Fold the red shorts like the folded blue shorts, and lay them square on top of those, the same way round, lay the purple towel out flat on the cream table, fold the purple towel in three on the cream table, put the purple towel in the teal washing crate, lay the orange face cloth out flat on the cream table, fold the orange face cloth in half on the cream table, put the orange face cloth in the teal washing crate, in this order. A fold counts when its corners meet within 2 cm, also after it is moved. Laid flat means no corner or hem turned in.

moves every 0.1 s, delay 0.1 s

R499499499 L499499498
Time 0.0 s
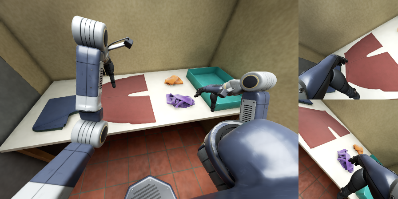C547 R572604339500600500460500592096t515488623i521606624m504606625r487607622l472604602e591614271 L451572351500600500540500408096t515512623i521394624m504394625r487393622l472396602e445586288 E476546

B502500500
R500499498 B509501500
B518502500
L498501502 B527503500
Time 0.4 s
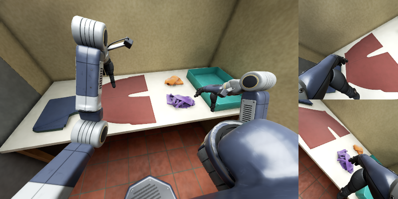C547 R571604340500600500460500592096t515488623i521606624m504606625r487607622l472604602e590614273 L451572351500600500540500408096t515512623i521394624m504394625r487393622l472396602e444586289 E476546

B534504500
B541505500
B547506500
B551506500
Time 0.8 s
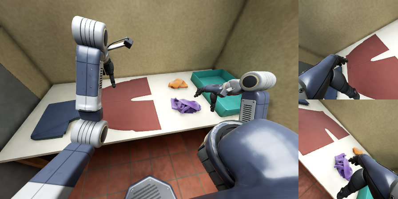C547 R571604340500600500460500592096t515488623i521606624m504606625r487607622l472604602e591614272 L451572351500600500540500408096t515512623i521394624m504394625r487393622l472396602e445585288 E476546

B554506500
B556506500
B556507500
B555507500
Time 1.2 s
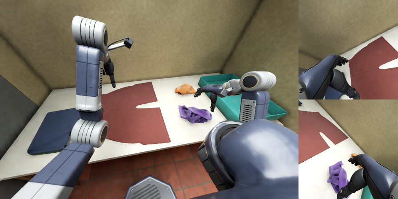C547 R572605339500600500460500592096t515488623i521606624m504606625r487607622l472604602e591614271 L451572351500600500540500408096t515512623i521394624m504394625r487393622l472396602e445585288 E476546

B553506500
B549505500
B544505500
B538504500
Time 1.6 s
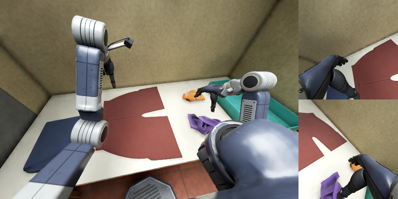C547 R572604339500600500460500592096t515488623i521606624m504606625r487607622l472604602e592614270 L451572350500600500540500408096t515512623i521394624m504394625r487393622l472396602e446585287 E476546

B531504500
B523503500
B514502500
B506501500
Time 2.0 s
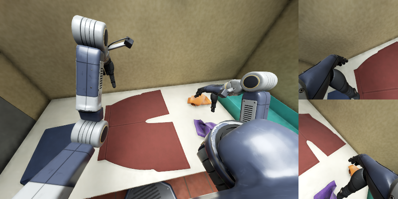C547 R572604339500600500460500592096t515488623i521606624m504606625r487607622l472604602e592614270 L451572350500600500540500408096t515512623i521394624m504394625r487393622l472396602e446585287 E476546

hold
L500499497
hold
hold
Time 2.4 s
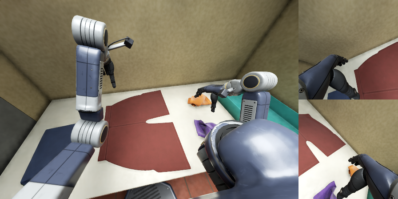C547 R572604339500600500460500592096t515488623i521606624m504606625r487607622l472604602e591614272 L451572351500600500540500408096t515512623i521394624m504394625r487393622l472396602e445586288 E476546

L498500500 E501501
E512514
E530534
E542548
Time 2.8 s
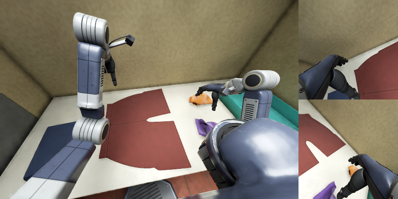C552 R580602334500600500467500594096t515488623i521606624m504606625r487607622l472604602e594612265 L460570354500600500533500406096t515512623i521394624m504394625r487393622l472396602e450583292 E480550

R500499498 E537542
hold
hold
hold
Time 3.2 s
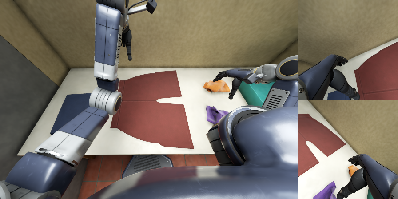C558 R590600327500600500476500597096t515488623i521606624m504606625r487607622l472604602e598610256 L473568358500600500524500403096t515512623i521394624m504394625r487393622l472396602e457581298 E485557

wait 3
R499499499t500501500i500499500m500499500r500499500 L499500499t500499500i500501500m500501500r500501500
R497499503t500509501i500491501m500491500r500491500l500493504 L497502500t500491501i500509501m500509500r500509500l500507504
R494499509500501500500t500511501i500487501m500488500r500488500l500491505 L495505502t500489501i500513501m500512500r500512500l500509505
R492500515t500515501i500486501m500488500r500488500l501491504 L493508504500501500500t500485501i500514501m500512500r500512500l500509504
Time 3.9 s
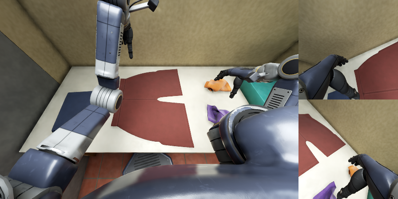C558 R589600329500600500477500597087t515496624i521597625m504599625r488599622l472599605e598609258 L472569359500600500523500403087t515504624i521403625m504401625r488401622l472401605e456582298 E486557

R490500520500501500500t500513500i500488500m500488500r500488500l501490504 L491511506500502500500t500487500i500512500m500512500r500512500l501510504
R487500525t500513500i500489500m500488500r500488500l500492503 L489514507t500487500i500511500m500512500r500512500l501508503
R486501529501502499500t500506500i500491500m500489500r500489500l500490502 L486516509500502500500t500494500i500509500m500511500r500511500l500510502
R484503534501503500500t500505500i500495500m500495500r500495500l500494500 L484520510500502500500t500494500i500505500m500505500r500505500l500506500
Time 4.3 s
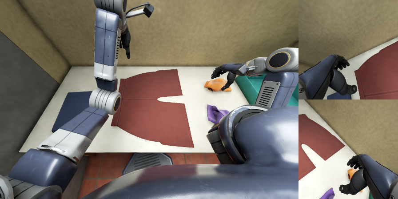C558 R585601340500600500479500598058t515510624i521582626m504584625r488584622l472587610e598607266 L468575363500600499520500402058t515490624i521418626m504416625r488416622l473413610e453586297 E486557

R482504537500503500500i500499500m500499500r500497500l500496500e499492525 L484522511501502500500t500497500i500501500m500501500r500503500l500504499
R481505537t501513499i500495499m500498499e499491525 L484524512501503500500t500487499i500505499m500502499
R482507536501502500500t500501500i500498500m500499500l500499500e496493524 L485524511500503500500t500499500i500502500m500501500l500501500
R483508535501503500500t500509499i500494499m500495499 L485524510500502500500t500491499i500506499m500505499
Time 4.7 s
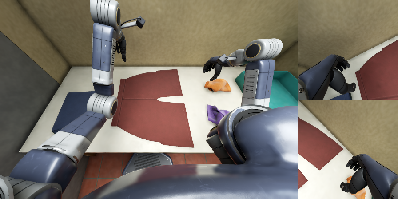C558 R578603355500600499482501598048t516517624i521578625m504581625r488581622l472583610e598603277 L462584368500600500517500401048t515482624i521422625m504419625r488418622l473417609e448592295 E486557

R484509534501503500500t499495500i500503500m500499500 L486524510501502499500t500505500i500498500m500501500
R484509533501503500500i500503500 L486526509500502499500i500497500
R484510532 L487526509500502500500
R485512530501502500500 L488525509501503500500
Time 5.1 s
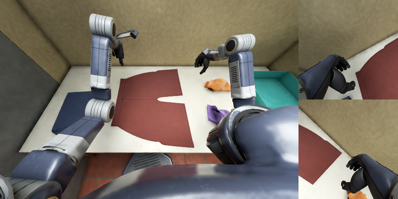C558 R571607371500600499487501599050t515515624i521580625m504580625r488581622l472583609e594601287 L456596373500600499514499401050t515485624i521421625m504420625r488419622l473417609e445598292 E486557

R486512529501503499500 L489525508501503500500
R486512528501503499500e491494517 L489526508500502500500
R486513527501503500500 L489526507500502500500
R487515526 L491527506500503500500
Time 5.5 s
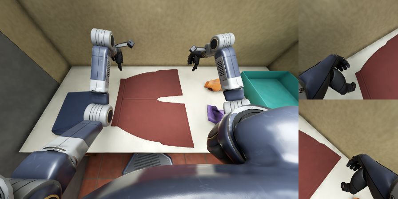C558 R565613385500600500490501600052t514513624i521580625m504580625r488581622l472583609e589599295 L452608378500600499510499400051t515486624i521420625m504420625r488419622l473417609e442602289 E486557

R487515525501502500500 L492527506
R488515524501503500500 L492527506501502500500
R488516523501503500500 L492526506501503500500
R489517521501503500500 L493527505500503500500
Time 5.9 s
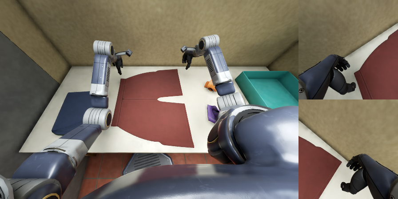C558 R560621396500600500494500600052t514513624i521580625m504580625r488581622l472583609e583598302 L448620381500600500506500400051t515486624i521420625m504420625r488419622l473417609e440606287 E486557

R489518520500502500500 L494528505500502500500
R490522519500502500500 L495528504501502500500
R491526518501503500500 L495528504501502500500
R492528515e487499508 L495526503500502500500
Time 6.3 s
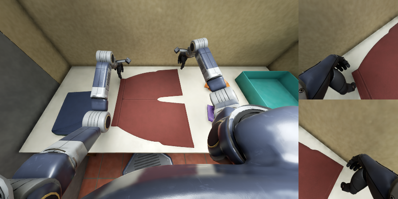C558 R556631406500600499498501600052t514513624i521580625m504580625r488581622l472583609e577597307 L446633384500600500502500400051t515486624i521420625m504420625r488419622l473417609e439608284 E486557

R493526511501502499500 L496522502500502500500
R495522508 L498519501501502500500
R495518506501501500500 L499515500
R497513505 L499511500500501500500
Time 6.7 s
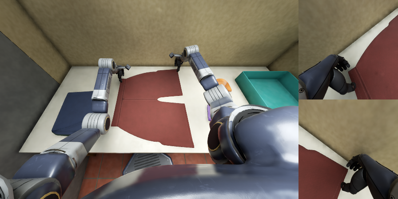C558 R554642412500600500500500600052t514513624i521580625m504580625r488581622l472583609e572597309 L445643385500600500499500400051t515486624i521420625m504420625r488419622l473417609e439609283 E486557

R498509503500501500500 L499507500
R498504500 L499503499
hold
R500499498
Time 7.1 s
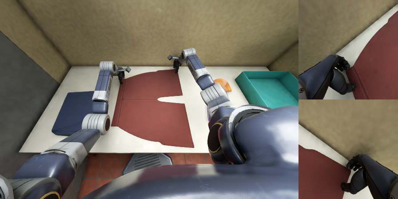C558 R553646413500600500501500600052t514513624i521580625m504580625r488581622l472583609e571597310 L445646386500600500498500400051t515486624i521420625m504420625r488419622l473417609e439609283 E486557

hold
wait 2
R499498498 L499499498
hold
R499498497 L499498498
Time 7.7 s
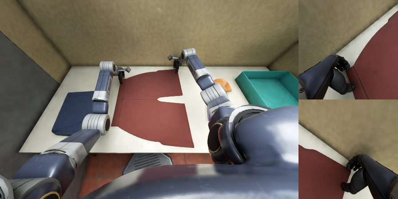C558 R553646413500600500501500600052t514513624i521580625m504580625r488581622l472583609e571597310 L445646386500600500498500400051t515486624i521420625m504420625r488419622l473417609e439610283 E486557

hold
hold
hold
R499500499 L500501498
R499502499 L500503498
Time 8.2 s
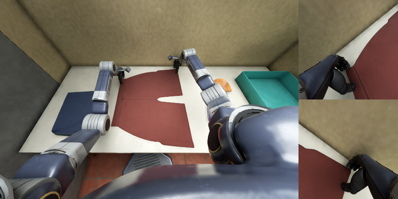C558 R553646413500600500501500600052t514513624i521580625m504580625r488581622l472583609e571598310 L445646385500600500498500400051t515486624i521420625m504420625r488419622l473417609e439610283 E486557

R499505498 L500506498
R499507498 L500507497
R500507498 L500508497
R500506498 L500507498
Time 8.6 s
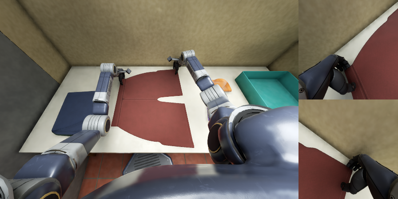C558 R553649413500600500501500600052t514513624i521580625m504580625r488581622l472583609e570599309 L445649385500600500498500400051t515486624i521420625m504420625r488419622l473417609e439611282 E486557

R499505498 L500506498
R499503498 L500504498
hold
hold
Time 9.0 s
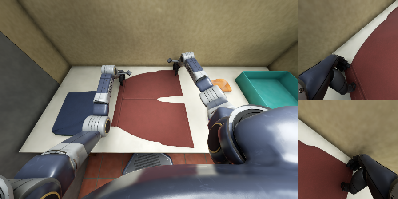C558 R553651412500600500501500600052t514513624i521580625m504580625r488581622l472583609e570599309 L445651385500600500498500400052t515486624i521420625m504420625r488419622l473417609e439611281 E486557

hold
Lm500500501
L500500498t500501501
hold
L500501498
Lm500499500
Lt500501500
hold
R499500499
R499502499 L499503498
hold
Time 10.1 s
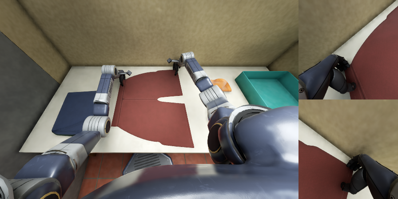C558 R553651413500600500501500600052t514513624i521580625m504580625r488581622l472583609e569599310 L445651385500600500498500400052t515486625i521420625m504420625r488419622l473417609e439611282 E486557

R500502498 Lt500502499
Rt501500501m500501501 L499503499
hold
Lt500502500
R499502498t500505500i500495500m500495500r500495500l500495500 L499503498t500496500i500505500m500505500r500505500l500506500
R499502497 L500503497t500495500
